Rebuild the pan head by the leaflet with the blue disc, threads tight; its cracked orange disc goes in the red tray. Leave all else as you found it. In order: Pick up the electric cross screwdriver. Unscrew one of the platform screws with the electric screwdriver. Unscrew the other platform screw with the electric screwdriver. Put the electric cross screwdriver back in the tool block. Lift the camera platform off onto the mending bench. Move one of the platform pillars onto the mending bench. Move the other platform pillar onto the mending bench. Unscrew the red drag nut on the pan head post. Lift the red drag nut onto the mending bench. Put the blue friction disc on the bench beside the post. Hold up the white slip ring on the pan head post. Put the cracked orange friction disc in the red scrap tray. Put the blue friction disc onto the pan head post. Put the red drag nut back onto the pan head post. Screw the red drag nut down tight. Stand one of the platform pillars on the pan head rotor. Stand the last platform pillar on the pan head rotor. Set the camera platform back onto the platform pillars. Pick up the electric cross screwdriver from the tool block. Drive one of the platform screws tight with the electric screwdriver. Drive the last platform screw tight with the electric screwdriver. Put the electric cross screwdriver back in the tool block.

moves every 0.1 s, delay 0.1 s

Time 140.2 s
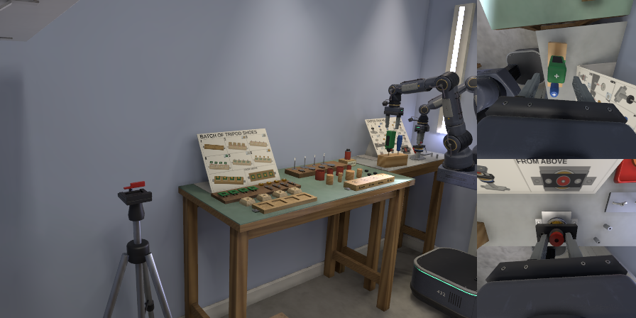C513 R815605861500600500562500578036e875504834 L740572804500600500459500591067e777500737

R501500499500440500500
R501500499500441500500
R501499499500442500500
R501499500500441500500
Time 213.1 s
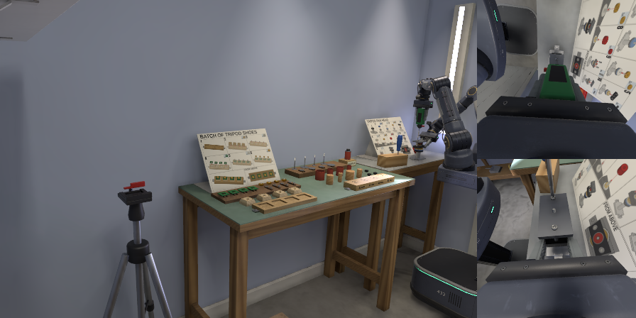C513 R820612865434558453442500581039e896519857 L809565857499600500443500582042e792505780

hold
hold
L500507499
hold
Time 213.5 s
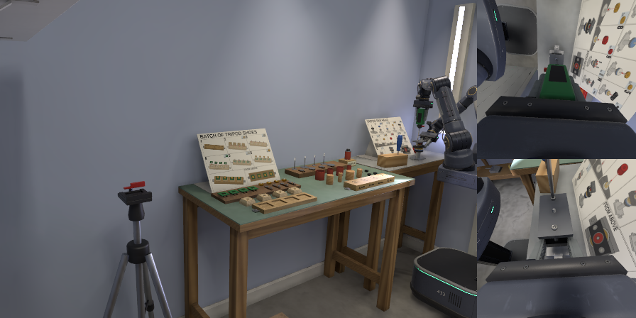C513 R820612865434558453442500581039e896519857 L809565857499600500443500582042e792505780

hold
L500507499
hold
L500507499
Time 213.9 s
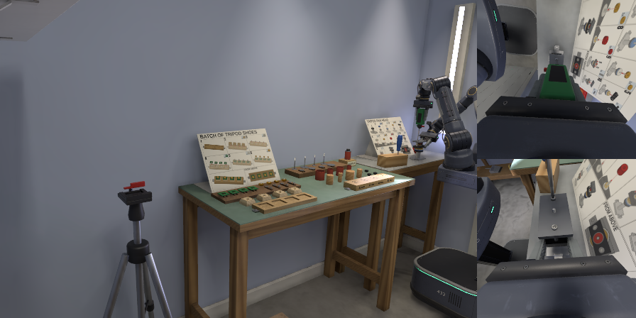C513 R820612865434558453442500581039e896519857 L809565857499600500443500582042e792505780

L500507499
hold
hold
L500507499
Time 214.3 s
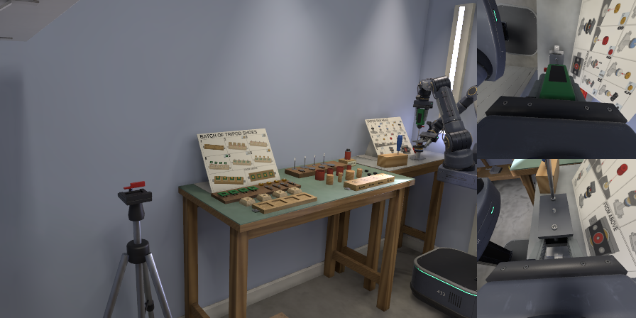C513 R820612865433558453442500582039e896519857 L809565857499600500443499582042e792505780

hold
hold
hold
hold
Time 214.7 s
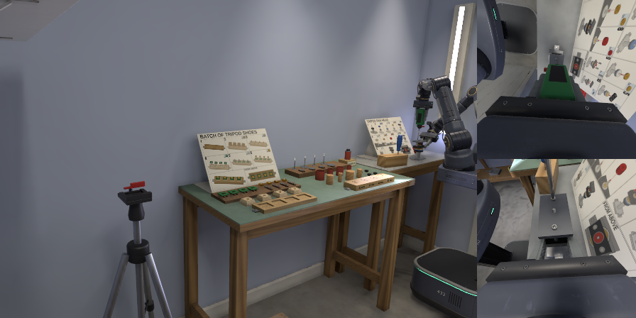C513 R820612865433557453443501582039e897519857 L809565857499600501441499581042e792504780

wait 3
L501508499
hold
hold
R500499499500500500500
hold
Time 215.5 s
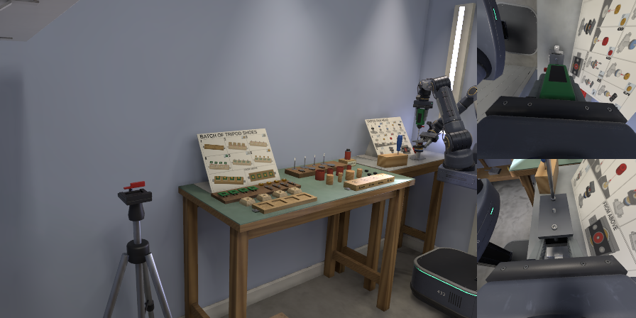C513 R820612865433557453443500582039e897519857 L809565857499600500442499581042e792505780

hold
hold
R500499499500500500500
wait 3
R500499499500500500540 L501503499500497499500
R500499499500500500540 L501497499500494499500
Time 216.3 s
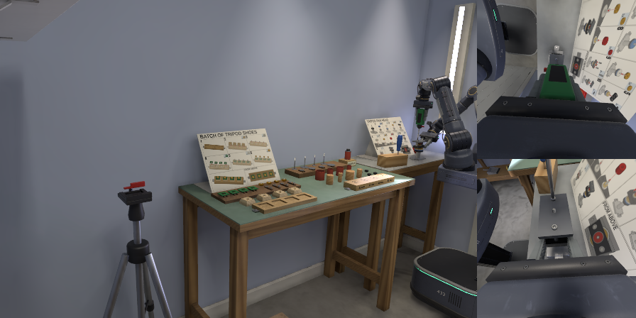C513 R820612865433558454444500583039e897518857 L809565857499600500442499582042e792505780

R500500499500500500540 L499487498500495499500
R500499499500500500535 L495477495
R500499498 L480477487500501500500
L464484480500503500500
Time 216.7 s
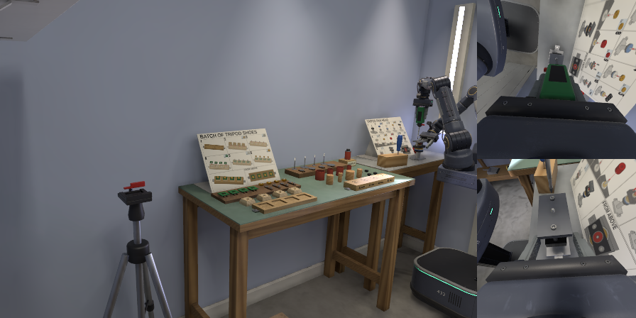C513 R820612865433558454444500583079e897518856 L808560856500600500438500579042e792504778

L451490473500504500500
R500499499 L445493470500505500500
R504497501503498496500 L443495468500505500500
R508494503506498492500 L443496468500505500500
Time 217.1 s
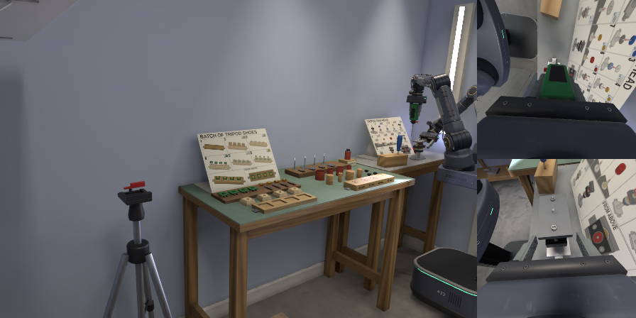C513 R820612865433558454443500582080e897517856 L788556846500600500443500582042e783501765

R513489505510499486500 L443497467500505500500
R518486506513500480500 L445499467500505500500
R523482509516501476500 L446504463500505500500
R525481510518501475500 L450511460500505500500
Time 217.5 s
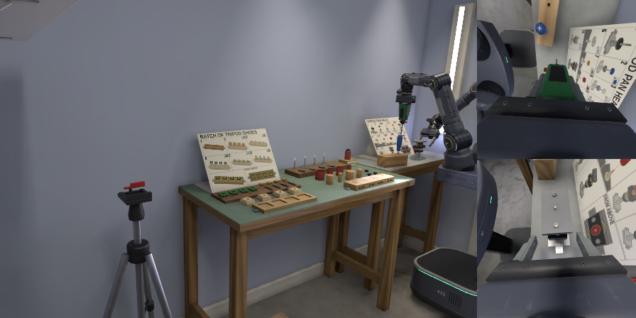C513 R826607867449578463442501582080e896508843 L764556832501600500449500586042e777500753

R525480511518501475500 L458520458500505500500
R526480511517501475500 L463526457500505500500
R524481510516501476500 L469529458500505500500
R521483509514501479500 L476528462500504500500
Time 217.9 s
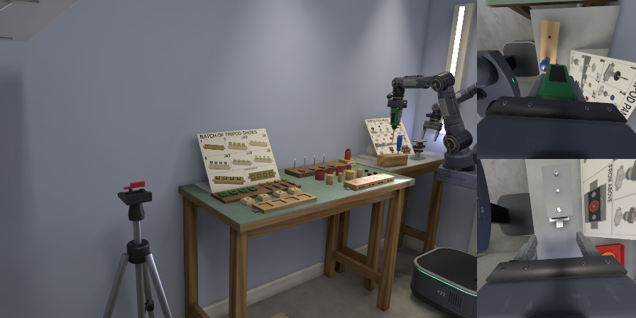C513 R836599872480597486444500583080e896501831 L747565815501600500456500590042e776500741

R516487507511500484500 L483522471500503501500
R511491504507500490500 L490514481
R507495502503500494500 L495506490500501500500
R503498500501500498500
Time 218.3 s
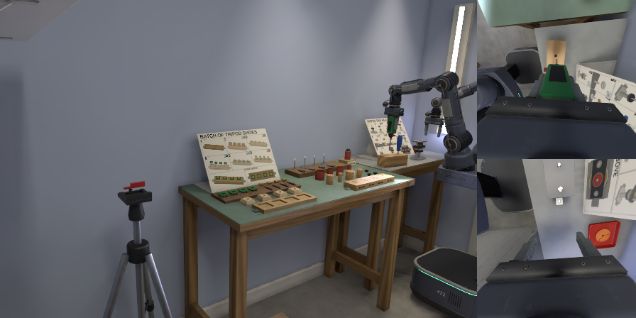C513 R842594875498600499444500583080e895500829 L740574805501600500459500591042e777499737

hold
R501500499
hold
hold
hold
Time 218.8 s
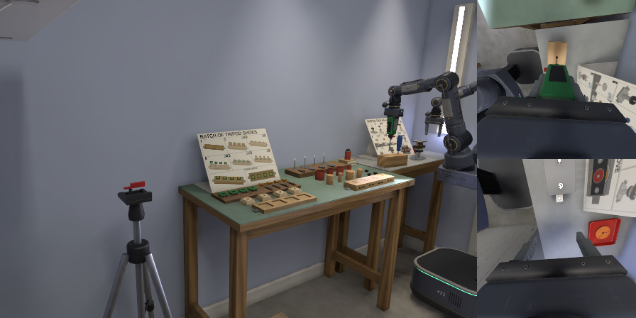C513 R842594875500600500444500583080e895500828 L740574804501600500459500591042e777499737

hold
hold
R501500500 L502499500
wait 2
L501498500
hold
L501499499
L500505499
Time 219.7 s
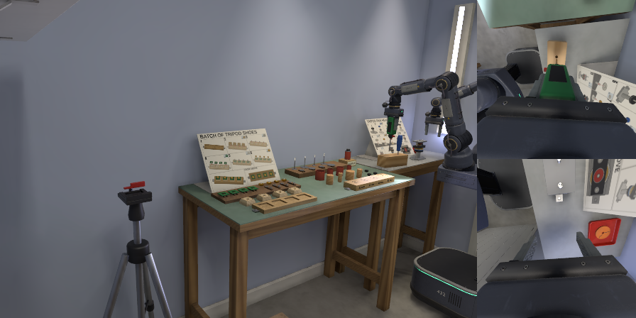C513 R842594875500600500444500583080e895500829 L740574805501600500459500591042e777499737

L500511498500500501500
L500512499
L500510499
L501508499
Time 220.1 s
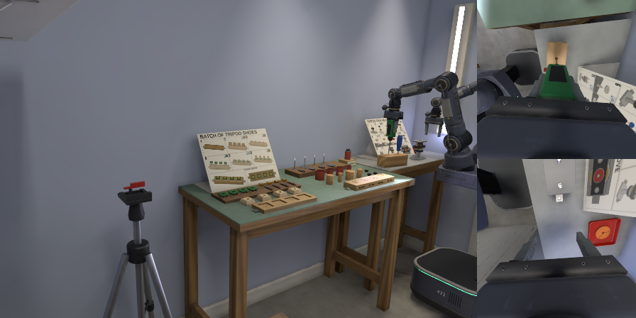C513 R842594875500600500444500583080e895500829 L740579804501600500459500591042e776500738

L501507499
L501507499
L501507499
hold
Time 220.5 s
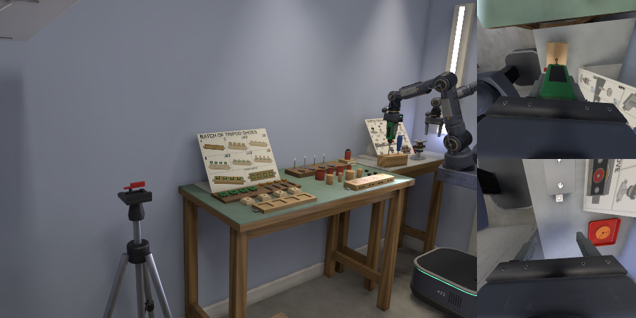C513 R842594875500600500444500583080e895500829 L740583804501600500459500591042e775500739

hold
hold
L501509499
L501520499
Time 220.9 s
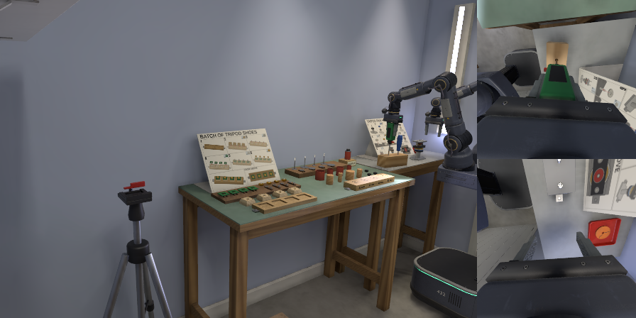C513 R842594875500600500444500583080e895500829 L740584804501600500459500591042e775500739

L500525499
L501521500
L501516499
L501510499
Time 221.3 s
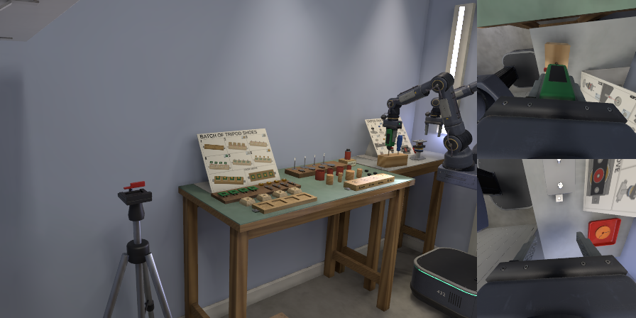C513 R842594875500600500444500583080e895500829 L740594804500600500459500591042e773501742

L501504499
hold
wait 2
L501499500500500500538
hold
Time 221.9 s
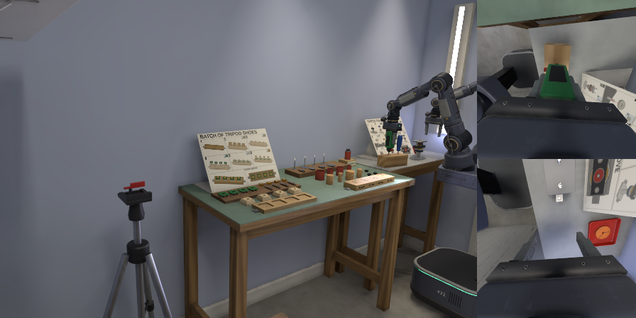C513 R842594875500600500444500583080e895500829 L740596804500600500459500591042e773501743

hold
hold
hold
hold
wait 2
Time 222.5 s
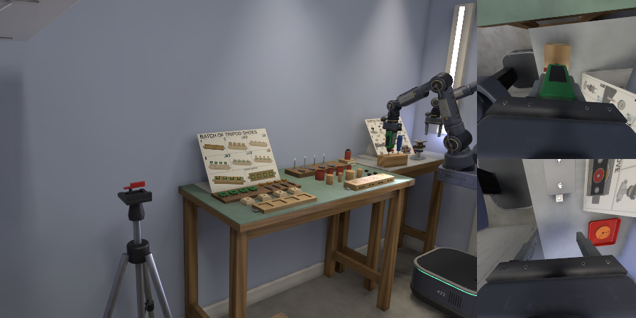C513 R842594875500600500444500583080e895500829 L740596804500600500459500591047e773501743

hold
hold
hold
hold
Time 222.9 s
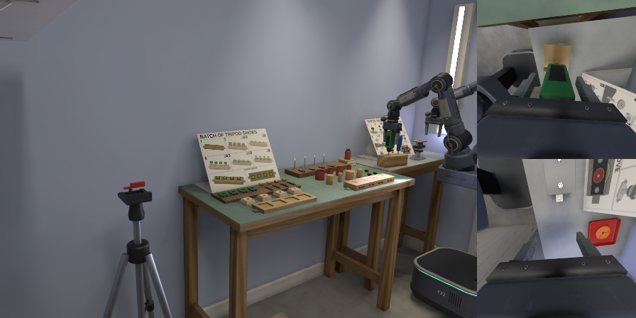C513 R842594875500600500444500583080e895500829 L740596805501600500459500591080e773501743

L500494499
L500484499
L500469499
L501456499
L500448499
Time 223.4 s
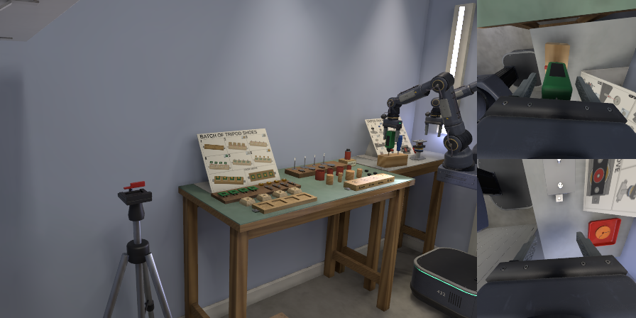C513 R842594875500600500444500583080e895500829 L740590804500600500459500591080e774500741

L500448499
L500455499
L501468499
L501481499
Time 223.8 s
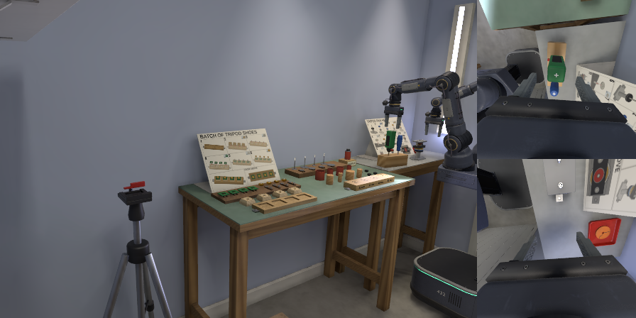C513 R842594875500600500444500583080e895500829 L740569804500600501459500591080e777499736

hold
hold
hold
hold
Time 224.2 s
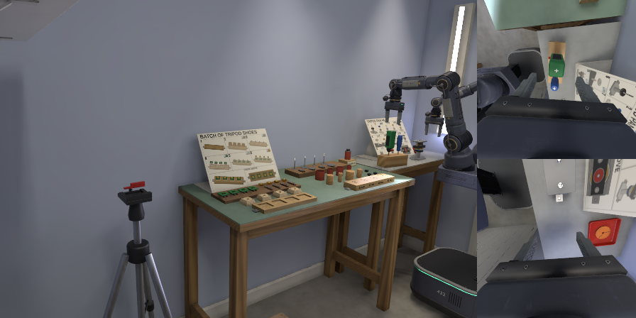C513 R842594875500600500444500583080e895500829 L740565804501600500459500591080e777499736

hold
hold
hold
hold
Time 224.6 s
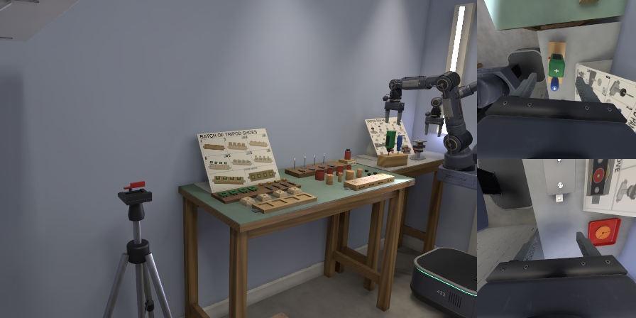C513 R842594875500600500444500583080e895500829 L740565804501600500459500591080e777499736

hold
hold
hold
hold
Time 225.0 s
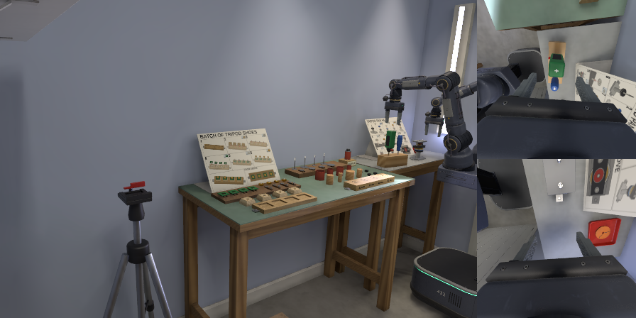C513 R842594875500600500444500583080e895500829 L740565804501600500459500591080e777499736

done
